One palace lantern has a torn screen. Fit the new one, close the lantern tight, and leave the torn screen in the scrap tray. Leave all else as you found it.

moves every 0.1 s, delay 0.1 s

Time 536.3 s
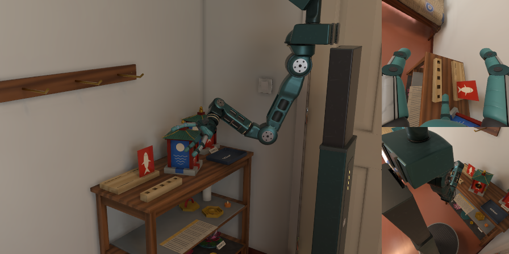C515 R489629665420553471453475584148t500416653i573542653m427542653e584625689

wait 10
B500500503
B500500511
B500500522
R500500499 B500500534
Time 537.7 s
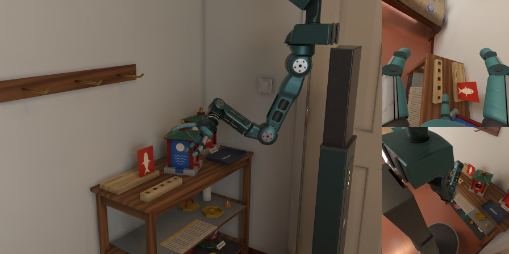C515 R489629663421553469451475583148t500416653i573542653m427542653e584625689

B500500544
B500500553
R500500499 B500500561
B500500568
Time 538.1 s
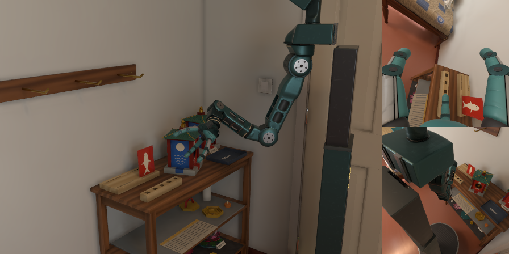C515 R492629643426553459440475576148t500416653i573542653m427542653e582625683

R501500499 B500500573
B500500577
B500500580
B500500581
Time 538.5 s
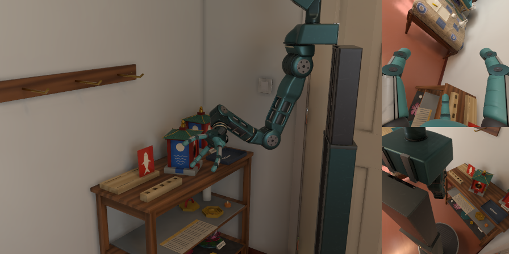C515 R502629613437553444425475561148t500416653i573542653m427542653e582625672

B500500580
B500500579
B500500575
B500500569
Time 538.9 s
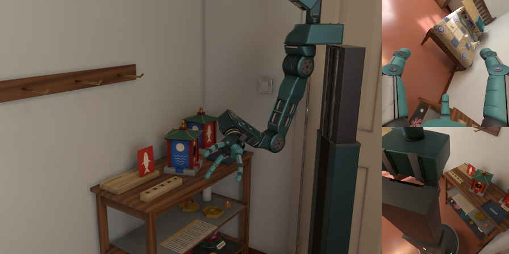C515 R520629585452553430413475542148t500416653i573542653m427542653e584625661

B500500562
B500500554
B500500546
R499500501 B500500536
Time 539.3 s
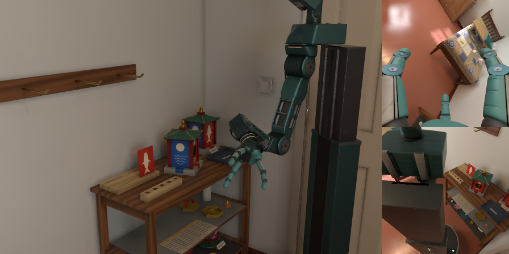C515 R538629566465553423407475526148t500416653i573542653m427542653e587625652

B500500525
B500500513
R499499501 B502500505
B511500505
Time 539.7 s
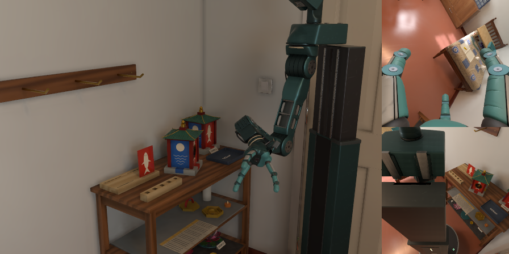C515 R545629561470553421405475519148t500416653i573542653m427542653e589625649

R499500500 B524500511
B537501518
B548501524
B557501527
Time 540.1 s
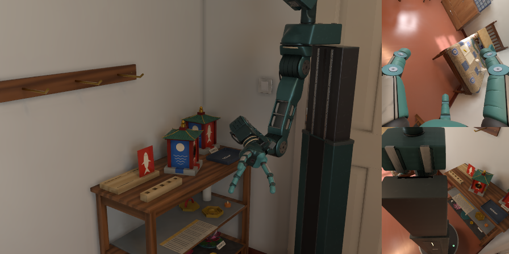C515 R539629555473553420405475516148t500416653i573542653m427542653e581625645

B563502529
B564502531
B563502530
B559501527
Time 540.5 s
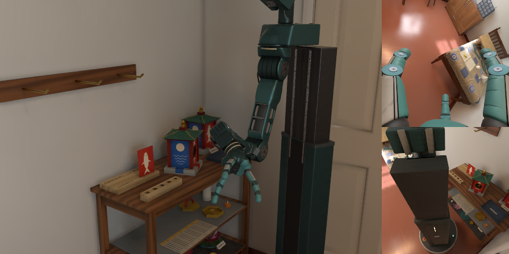C515 R524629538480553418403475507148t500416653i573542653m427542653e560625632

B553501525
B543501521
B531501516
B518500508
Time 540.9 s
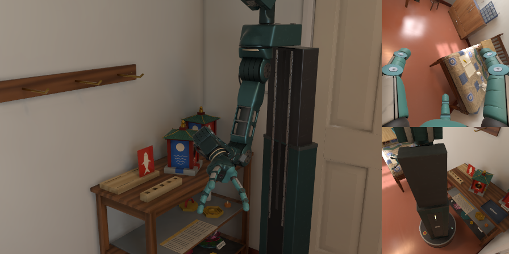C515 R513630524486553417403475500148t500416653i573542653m427542653e541625620

hold
hold
hold
hold
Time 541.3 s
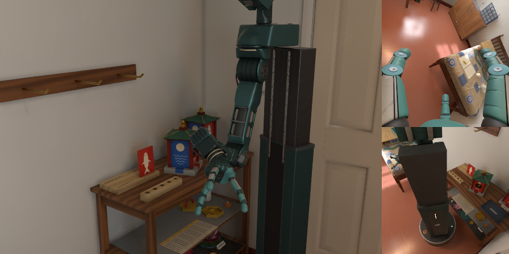C515 R513629522487553416403475500148t500416653i573542653m427542653e538625617

R498501499
hold
hold
hold
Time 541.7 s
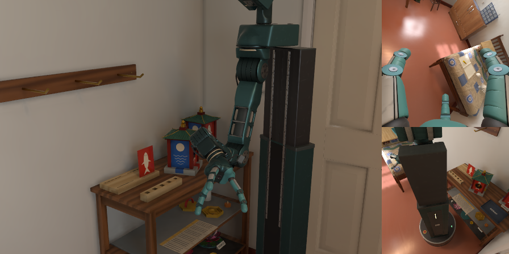C515 R512629522487553416403475500148t500416653i573542653m427542653e538625617

R499499508500503498500t500502500i499499500m501499500
R496499518499506495500t500507500i494497500m506497500
R493498533498511490500t500512500i490494500m510494500
R490496546498516487500t500511500i490494500m510494500
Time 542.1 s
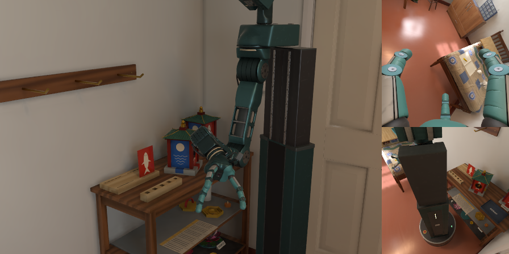C515 R511629527484553417402480506143t500420653i569540653m431540653e539626620

R489495555498518485500t500509500i491495500m509495500
R488495558497519484500t500506500i491495500m509495500
R488496558497520483500t500504500i491495500m509495500
R487496557497521483500t500505500i491495500m509495500
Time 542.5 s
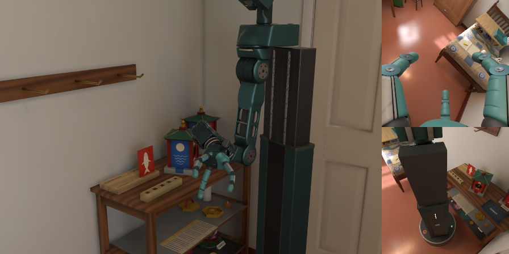C515 R507627551475554420405503532117t500432653i557533653m443533653e548630635

R487495557498521483500t500506500i491495500m509495500
R487495558498520483500t500508500i490495500m510495500
R487496559498520483500t500508500i490494500m510494500
R487496558498520483500t500508500i490494500m510494500
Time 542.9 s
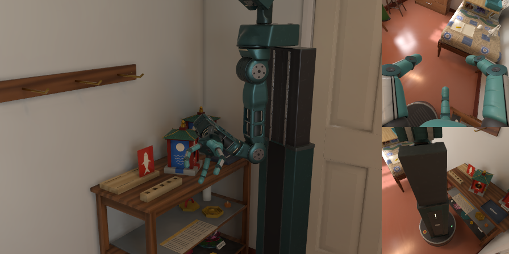C515 R502625576466559426423527557096t500439653i547527653m453527653e560631643

R487496558498521483500t500508500i490494500m510494500
R486496558498522483500t500508500i490494500m510494500
R487496558498523484500t500508500i489494500m511494500
R488495559499524484500t500511500i490494500m510494500
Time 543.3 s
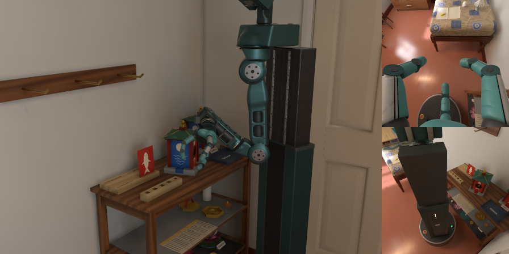C515 R497623601460565435453546575072t500449653i535520653m465520653e565631640

R488495559499525484500t500512500i495497500m505497500
R489496559499525485500t500512500i496498500m504498500
R490496560499526486500t500512500
R491496560499526486500t500511497i484490494m516490494
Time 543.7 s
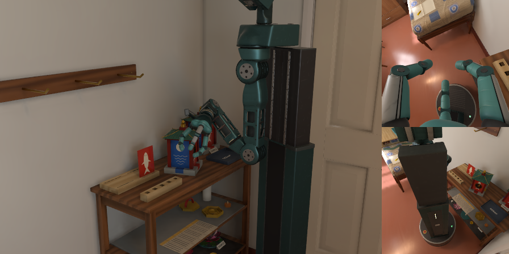C515 R493621626455572448493555583051t500463653i528516653m472516653e559631639

R492495560498526486500t500502500i499499500m501499500
R493495561497526486500t500501500
R493495561496526486500i507504502m493504502
R494495561496527487500t500501500
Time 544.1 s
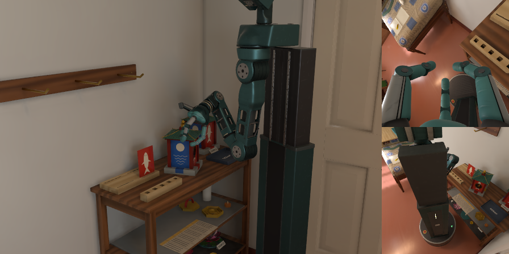C515 R490619652453580462535556575041t500469652i524514652m476514652e551631648

R495495561497528487500
R496496561497529487500
R496495561497530487500
R496495561498530487500
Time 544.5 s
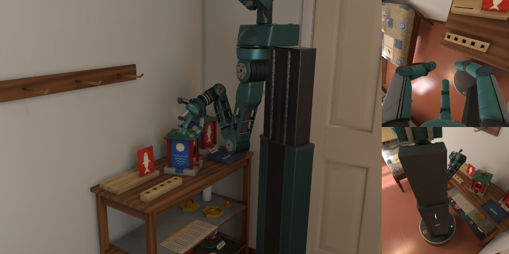C515 R489618677456586475571550550044t500469652i526515652m474515652e546628661

R496495561499531487500
R495495561500531487500
R495494561500531487500
R496494561499531487500
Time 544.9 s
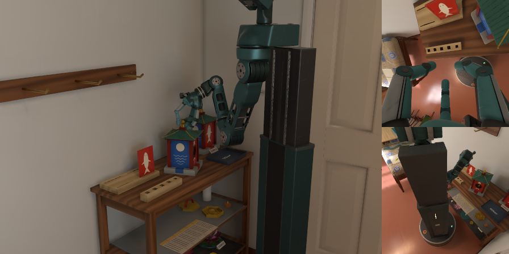C515 R488616703465593489593536512044t500469652i526515652m474515652e541623675

R496494561499531487500
R495495561499530487500
R495495562500530487500
R495494561500530487500
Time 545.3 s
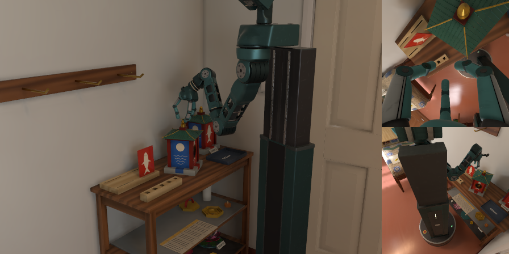C515 R488614729481598497593517469044t500469652i526515652m474515652e534614687

R495494558500529487500
R496496553500527488500
R497501538500519492500
R498505521501510496500
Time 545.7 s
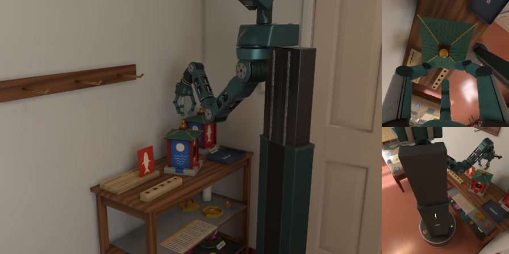C515 R487613752498600499575501434044t500469652i526515652m474515652e525602698

R499504508502504498500
R500501502
hold
R499500500500500500500
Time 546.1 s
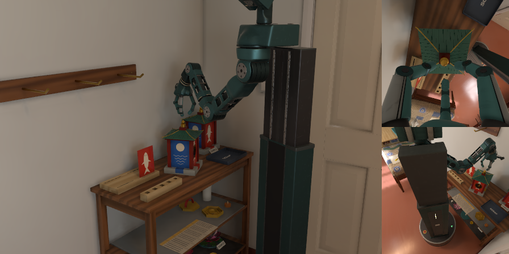C515 R487614755500600500571500430044t500469652i526515652m474515652e524600699

hold
hold
R499508499t500502500i498499500m502499500
R499517499500501500500t500505500i496498500m504498500
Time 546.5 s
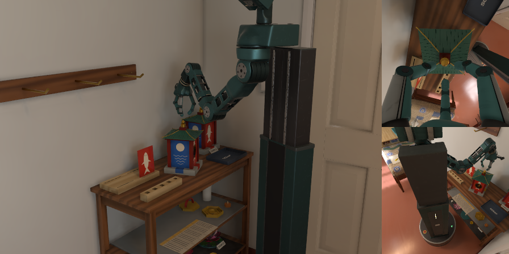C515 R487614755500600500571500430044t500469652i526515652m474515652e524600699

R498526498
R498529499t500501500i499500500m501500500
R499527499t500511496i485492494m515492494
R500520500t500501500i498499500m502499500
